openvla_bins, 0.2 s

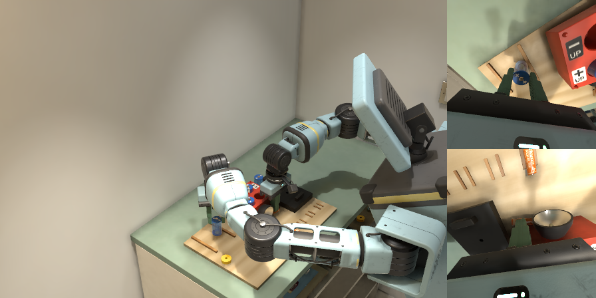R 176 199 1730, 2 83 55, -68 42 -61, 0. L -23 227 1638, 2 84 54, 99 -7 8, 32. Base. Camera 2031, -3 -84 -54

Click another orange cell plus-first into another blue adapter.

134 131 123 128 128 128 1 128 128 128 128 128 128 3 128 128 128
